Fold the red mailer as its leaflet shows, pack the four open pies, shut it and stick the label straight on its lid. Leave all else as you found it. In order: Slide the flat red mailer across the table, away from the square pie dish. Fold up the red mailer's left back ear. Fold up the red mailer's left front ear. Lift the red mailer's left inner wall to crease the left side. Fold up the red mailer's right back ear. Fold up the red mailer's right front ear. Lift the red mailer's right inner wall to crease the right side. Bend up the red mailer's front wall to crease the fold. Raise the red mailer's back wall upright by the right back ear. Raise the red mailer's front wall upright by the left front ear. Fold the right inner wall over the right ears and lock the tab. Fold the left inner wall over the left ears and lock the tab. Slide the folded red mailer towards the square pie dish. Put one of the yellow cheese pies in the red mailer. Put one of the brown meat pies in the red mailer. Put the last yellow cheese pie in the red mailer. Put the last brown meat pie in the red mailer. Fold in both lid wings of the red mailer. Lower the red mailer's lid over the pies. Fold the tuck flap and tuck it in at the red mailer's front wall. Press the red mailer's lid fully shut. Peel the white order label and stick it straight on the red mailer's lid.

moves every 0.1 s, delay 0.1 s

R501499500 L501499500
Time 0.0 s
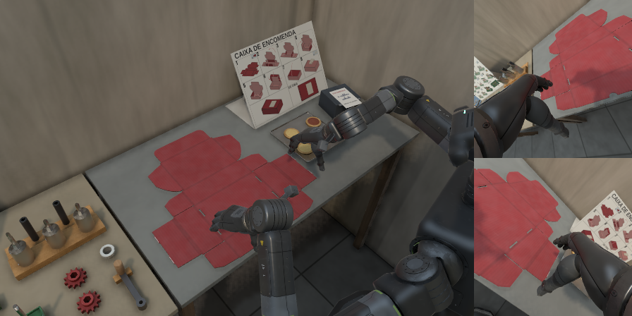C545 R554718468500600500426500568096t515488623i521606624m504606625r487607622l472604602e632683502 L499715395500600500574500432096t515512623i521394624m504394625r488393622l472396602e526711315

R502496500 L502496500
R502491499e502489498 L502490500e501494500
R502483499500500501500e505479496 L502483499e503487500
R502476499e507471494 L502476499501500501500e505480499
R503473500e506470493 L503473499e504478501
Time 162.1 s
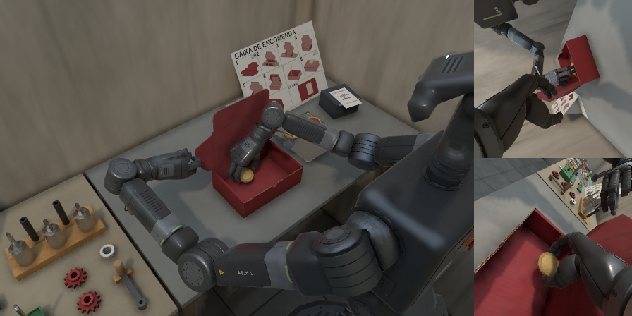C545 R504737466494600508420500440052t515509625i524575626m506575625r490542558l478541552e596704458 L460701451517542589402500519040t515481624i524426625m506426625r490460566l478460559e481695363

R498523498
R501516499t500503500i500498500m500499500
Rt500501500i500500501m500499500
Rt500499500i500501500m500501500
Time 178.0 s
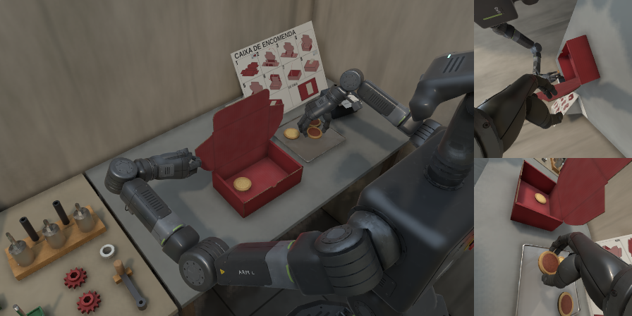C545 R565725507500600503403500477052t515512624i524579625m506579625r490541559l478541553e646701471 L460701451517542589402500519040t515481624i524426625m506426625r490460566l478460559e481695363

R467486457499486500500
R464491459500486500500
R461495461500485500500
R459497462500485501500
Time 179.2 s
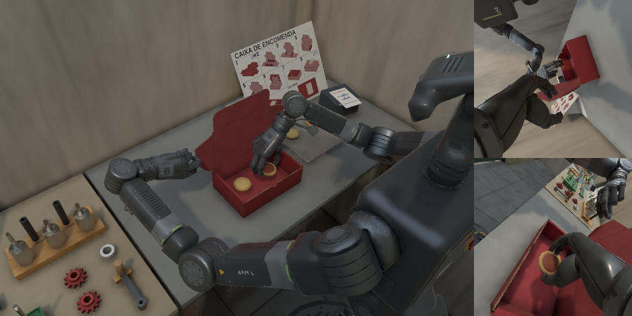C545 R519726461500600501421500439051t515512625i524578625m506579625r490542558l478541553e607704464 L460701451517542589402500519040t515481624i524426625m506426625r490460566l478460559e481695363

R486533479
R493533487
R497529492
R499523496
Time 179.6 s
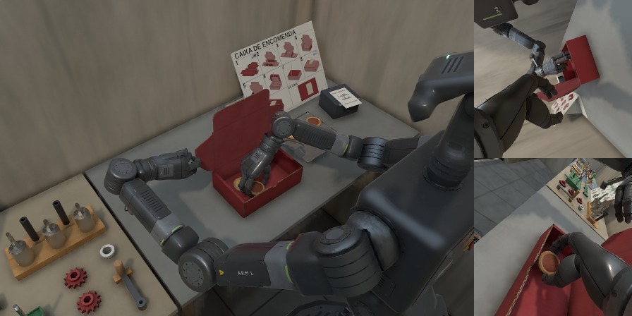C545 R513738453500600501420500439051t515512625i524578625m506579625r490542558l478541553e605709458 L460701451517542589402500519040t515481624i524426625m506426625r490460566l478460559e481695363

R501518498t500504500i500498500m500498500
R501509500t500501500i500499500m500499500
Rt500499500i500501500m500501500
Rt500498500i500502500m500502500
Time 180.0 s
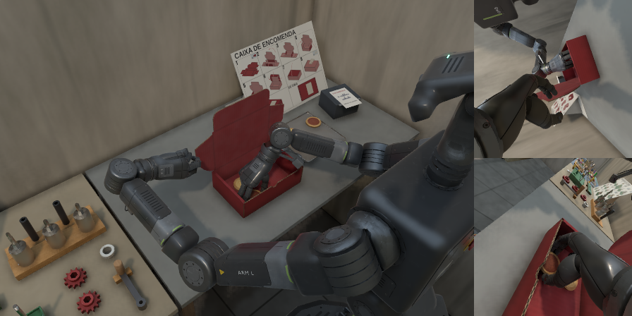C545 R513745453499600501420500439052t514511625i524578625m506579626r490542558l478541553e605710457 L460701451517542589402500519040t515481624i524426625m506426625r490460566l478460559e481695363

R502499500t500498500i500503500m500503500
Rt500497500i500503500m500503500
Rt500493500i500508500m500508500r500500502l500500502
Ri500509500m500509500r500500503l500499504
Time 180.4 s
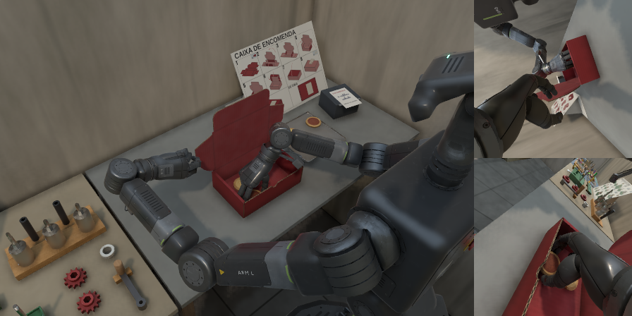C545 R513745453499600501420500439061t514508625i524583625m506583626r490542558l478541553e605710457 L460701451517542589402500519040t515481624i524426625m506426625r490460566l478460559e481695363

Rr500500504l500499503
Rr500501503
Rr500500502l501499503
Rt501500500r500500502
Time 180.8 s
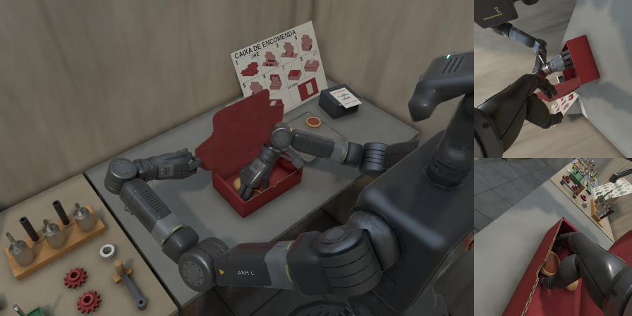C545 R513745453499600501420500439072t514503625i524590625m506590626r490542563l478540557e605710457 L460701451517542589402500519040t515481624i524426625m506426625r490460566l478460559e481695363

Rl501499503
Rr500499501
Rr500499501
hold
Rr500499501
hold
R502499501r500499501
hold
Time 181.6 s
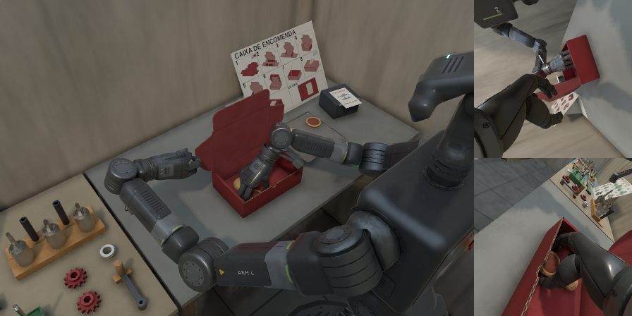C545 R513745453499600501420500439072t515503625i524590625m506590626r490540565l479539560e606710457 L460701451517542589402500519040t515481624i524426625m506426625r490460566l478460559e481695363

hold
hold
R501484500
R502468501
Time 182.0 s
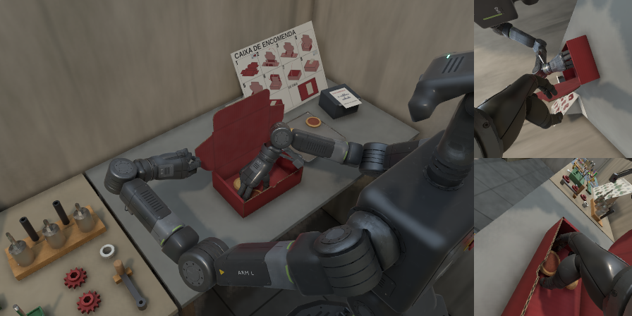C545 R513743453499600501420500439072t515503625i524590625m506590626r490540566l479539560e606710457 L460701451517542589402500519040t515481624i524426625m506426625r490460566l478460559e481695363

R505454508
R512454516
R522462526
R532474532500500500500
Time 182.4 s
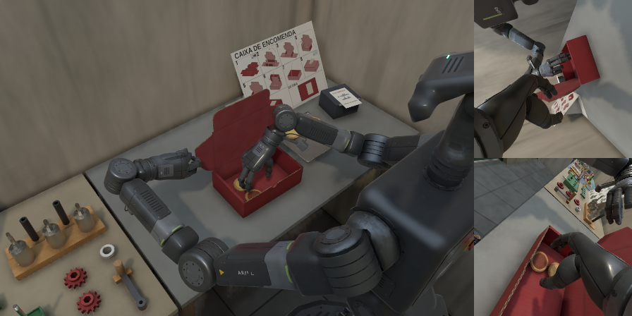C545 R517727458499600501420500439072t515503625i524590625m506590626r490540566l479539560e606705464 L460701451517542589402500519040t515481624i524426625m506426625r490460566l478460559e481695363

R538481536
R540485537500501500500t500497500i499503500m500503500
R541489537500503500500
R541492538500506500500
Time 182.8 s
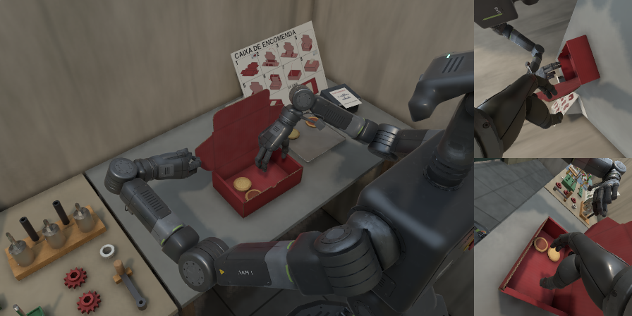C545 R532721473498600501419500441076t515501625i524592625m506593626r490540566l479539560e618702470 L460701451517542589402500519040t515481624i524426625m506426625r490460566l478460559e481695363

R541496537500510499500i500501500
R541499538500514499500e535501503
R542501538500516500500
R540502538500516500500
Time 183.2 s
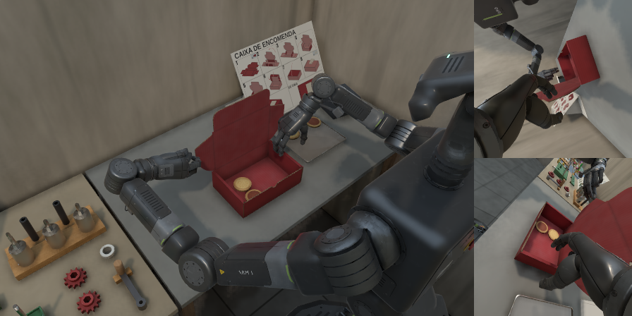C545 R548720488499600501411500455078t515500625i523593625m506593626r490540566l479539560e633702472 L460701451517542589402500519040t515481624i524426625m506426625r490460566l478460559e481695363

R534505542500516500500
R524511545500515500500
R515515549501515500500
R509517548501514499500
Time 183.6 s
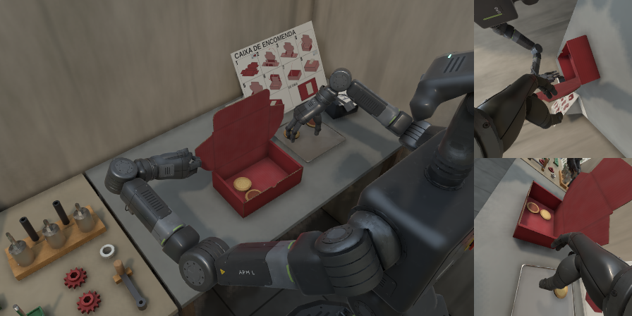C545 R558724505499600501403499475078t515500625i523593625m506593626r490540566l479539560e641701472 L460701451517542589402500519040t515481624i524426625m506426625r490460566l478460559e481695363

R498518546501513499500
R489520542500511500500
R483520540501510500500
R483519538501509500500
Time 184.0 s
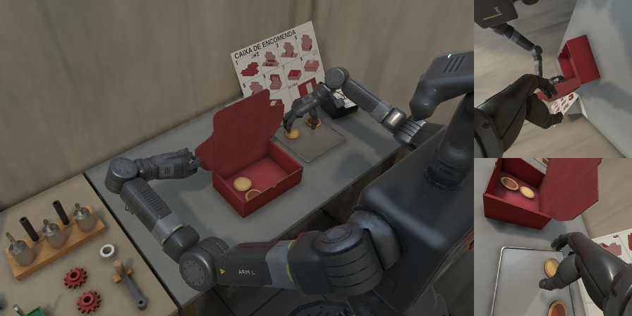C545 R556732523500600501400500491078t515500625i523593625m506593626r490540566l479539560e633698475 L460701451517542589402500519040t515481624i524426625m506426625r490460566l478460559e481695363

R488512524501506500500
R494504509
R499499500
hold
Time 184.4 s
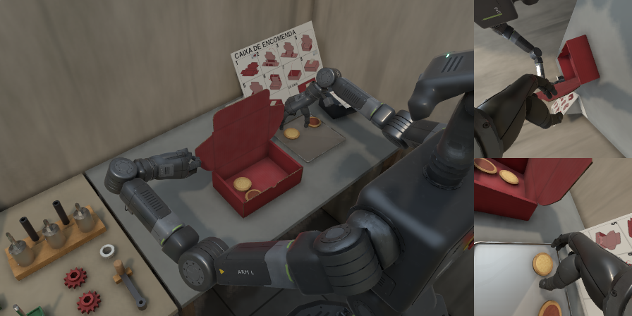C545 R553736530500600501400500496078t515500625i523593625m506593626r490540566l479539560e627696476 L460701451517542589402500519040t515481624i524426625m506426625r490460566l478460559e481695363

hold
hold
hold
R499499499
hold
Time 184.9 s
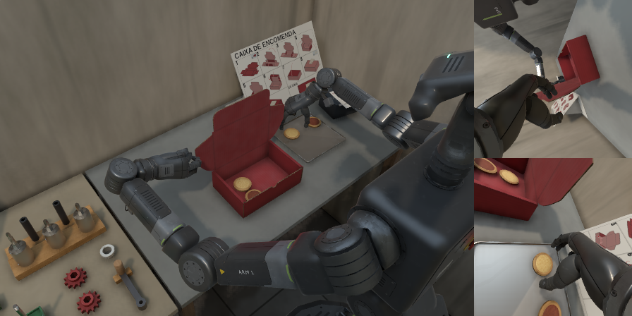C545 R553736530500600502400500496078t515500625i523593625m506593626r490540566l479539560e627696476 L460701451517542589402500519040t515481624i524426625m506426625r490460566l478460559e481695363

hold
hold
R498509499
R496519499
R496524499
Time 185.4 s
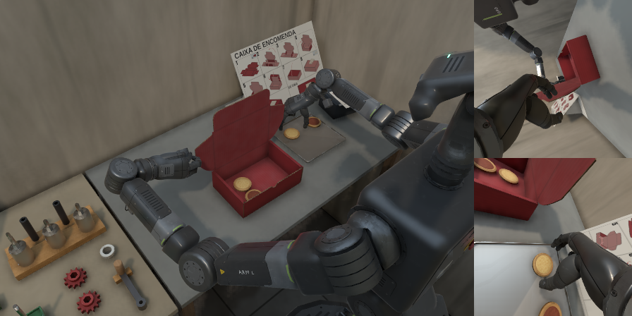C545 R552739529500600501400500496078t515500625i523593625m506593626r490540566l479539560e626697475 L460701451517542589402500519040t515481624i524426625m506426625r490460566l478460559e481695363

R498519500
R500510499
hold
hold
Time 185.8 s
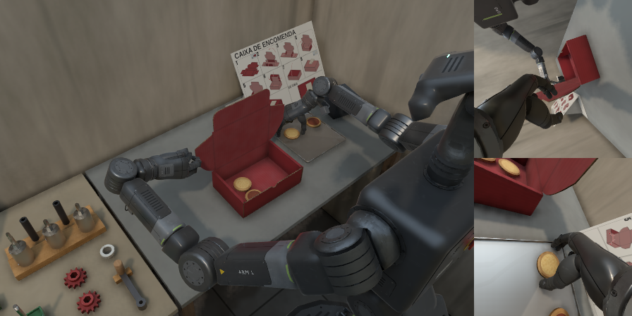C545 R551744529500600502400500496078t515500625i523593625m506593625r490540566l479539560e625698474 L460701451517542589402500519040t515481624i524426625m506426625r490460566l478460559e481695363

Rt500501500i500498500m500497500
Rt500503500i500495500m500495500
hold
Rt500503500i500495500m500495500
Rt500503500i500495500m500495500
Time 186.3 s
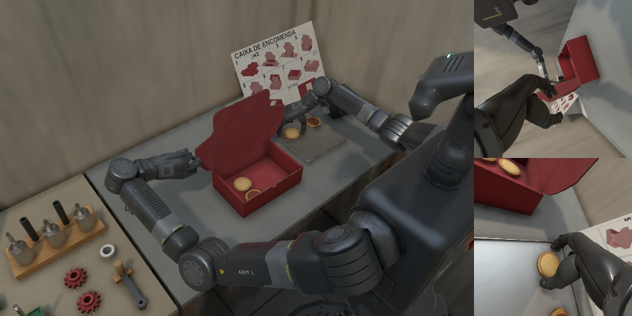C545 R551745529500600502400500496071t515503625i523588625m506589625r490540566l479539560e625698474 L460701451517542589402500519040t515481624i524426625m506426625r490460566l478460559e481695363

Rt500503500i500495500m500495500
Rt500503500i500495500m500495500
Rt500503500i500495500m500495500
Rt500503500i500495500m500495500
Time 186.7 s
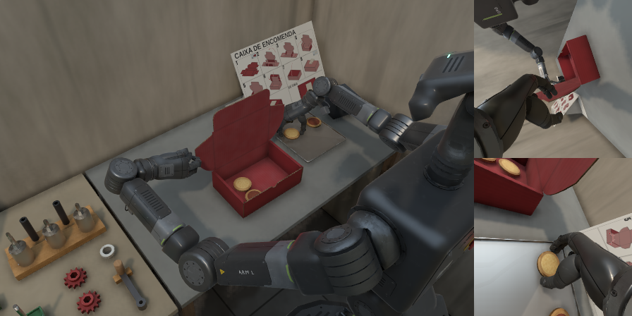C545 R551745529500600502400500496062t515506625i523583625m506583625r490540566l479539560e625698474 L460701451517542589402500519040t515481624i524426625m506426625r490460566l478460559e481695363

Rt500503500i500495500m500495500
Rt500504500i500495500m500495500
Rt500499500i500495500m500495500
Rt500501500i500499500m500499500
Rt500506500i500498500m500498500r500500499l500500499
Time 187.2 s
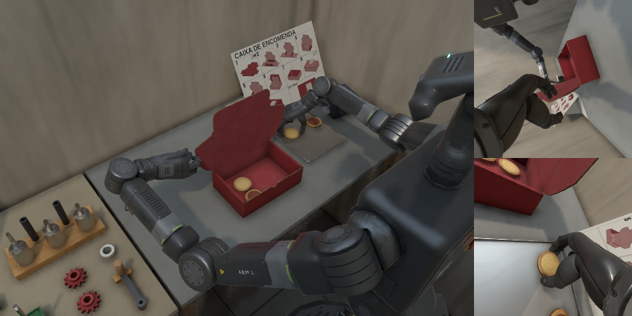C545 R551744530500600502400500496057t515506625i524578626m506578626r490540566l479539560e625698474 L460701451517542589402500519040t515481624i524426625m506426625r490460566l478460559e481695363

Rt500509500r500500497l500500497
Rm500498499l501500497
Ri500497500m500496499r500500497
Ri500496500r500500497l501501498
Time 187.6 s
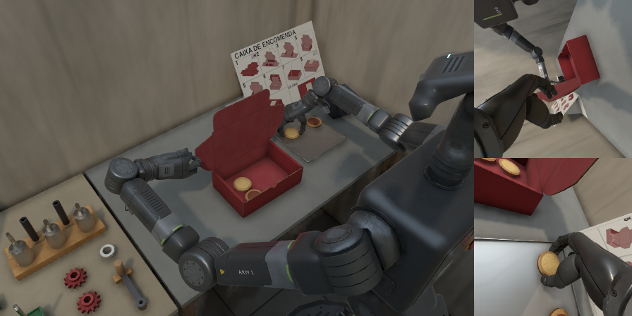C545 R551744530500600502400500496055t515509625i524578626m506579625r490540563l479539557e625698474 L460701451517542589402500519040t515481624i524426625m506426625r490460566l478460559e481695363

Rl500500498
Rr500500497l500500498
R501497499r500501498l500500498
R501490499
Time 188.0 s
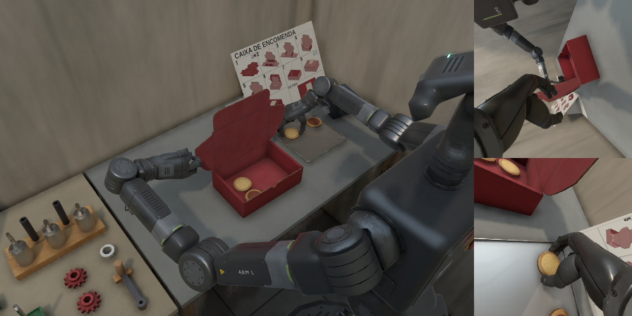C545 R551744529500600502400500496053t515509625i524577626m506578625r490540560l479539554e625698474 L460701451517542589402500519040t515481624i524426625m506426625r490460566l478460559e481695363

R501480499500498500500
R501470497501494500500r500501499l500501499
R503468486500491500500t501507499i499497499m500496499
R507472468500489500500
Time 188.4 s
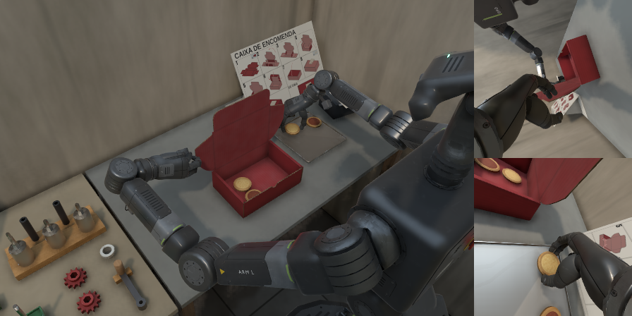C545 R551735528500600502401500490053t515510625i524577626m506577625r490541559l478541553e626696476 L460701451517542589402500519040t515481624i524426625m506426625r490460566l478460559e481695363

R510477454500488500500
R511479448500488500500
R511479448499488500500
R510480448499488500500
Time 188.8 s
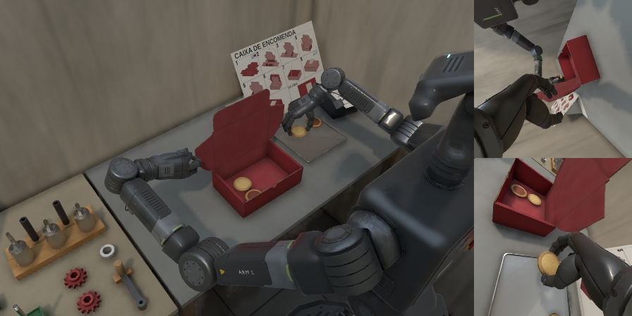C545 R555726509500600503403500474052t516510624i523577625m506577625r490541558l478541553e636700473 L460701451517542589402500519040t515481624i524426625m506426625r490460566l478460559e481695363

R501483452500487500500
R487487457501487501500
R471492463501487501500
R460495468502488502500
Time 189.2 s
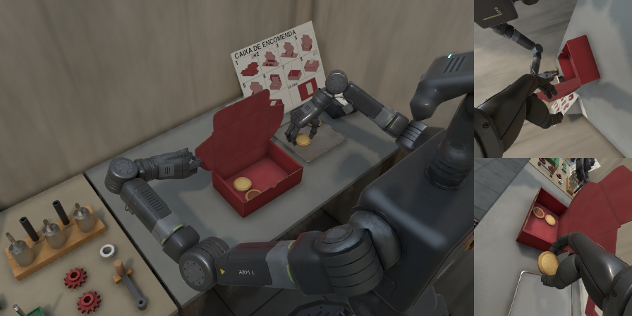C545 R551721492498600504409500457052t516510624i523577625m506577625r490541558l478541553e635702471 L460701451517542589402500519040t515481624i524426625m506426625r490460566l478460559e481695363

R454497471503488502500t499507500i500496500
R453497471503487502500
R455503475503489502500
R457513480502492502500
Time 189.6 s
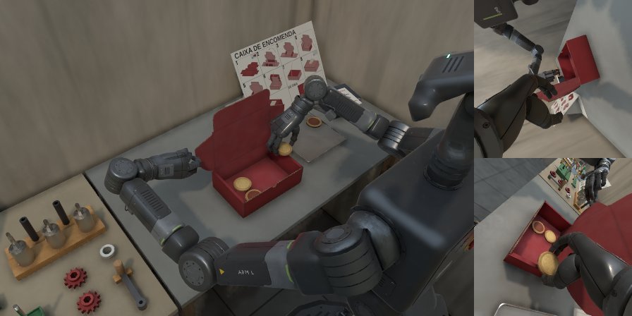C545 R532721482495600507418500443051t515510624i523576625m506577625r490541558l478541553e620702471 L460701451517542589402500519040t515481624i524426625m506426625r490460566l478460559e481695363

R465526489
R478535497
R490538501
R497535502
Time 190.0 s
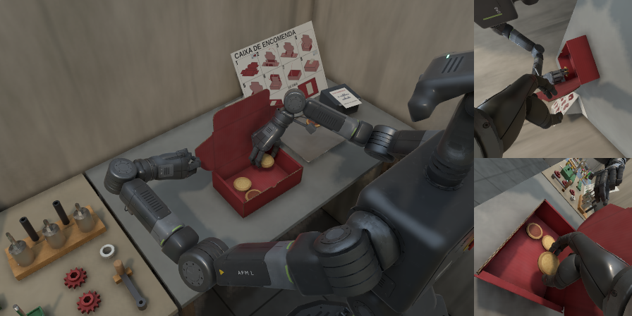C545 R522734479494600508420500440051t515511624i523576625m506577625r490541558l478541553e612704467 L460701451517542589402500519040t515481624i524426625m506426625r490460566l478460559e481695363

R500530501
R501524501
R501517500501500500500t501503500i500498500m500498500
R501507500t500499500i500500501m500499500
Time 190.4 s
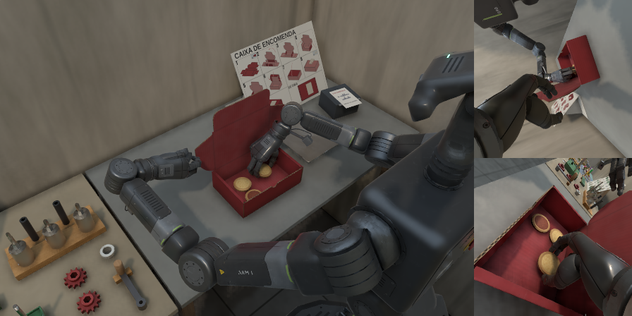C545 R521744480494600508420500440051t515511624i523576626m506577625r490541558l478541553e612706464 L460701451517542589402500519040t515481624i524426625m506426625r490460566l478460559e481695363

Ri500501500m500501500
Rt500499500i500502500m500502500
Rt500498500i500503500m500503500
Rt500497500i500504500m500503500
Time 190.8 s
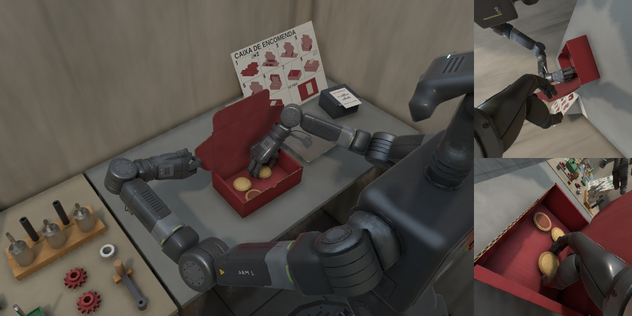C545 R521744480494599508420500440055t515508624i524577626m506579625r490541558l478541553e612706464 L460701451517542589402500519040t515481624i524426625m506426625r490460566l478460559e481695363

Rt500492500i500514500m500510500r500500502l500500502
Ri500517499m500511500r500499504l500500503
Rt500496500i500517499r500499504
Rt500501500i500511498r500500504l500500503
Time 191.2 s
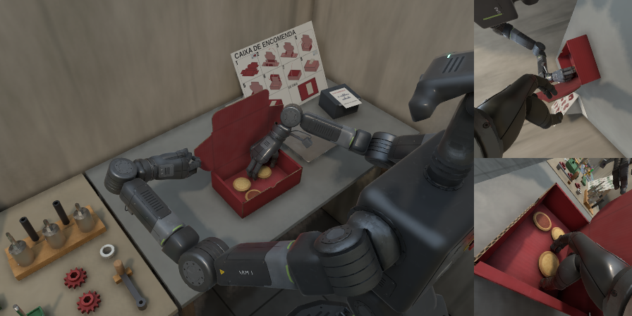C545 R521745480494599508420500440075t515501624i523593625m506589625r490541562l478541556e612707464 L460701451517542589402500519040t515481624i524426625m506426625r490460566l478460559e481695363

Rr500500503
Ri500497500
Ri500493501r500500502l500500501
Rr500500502
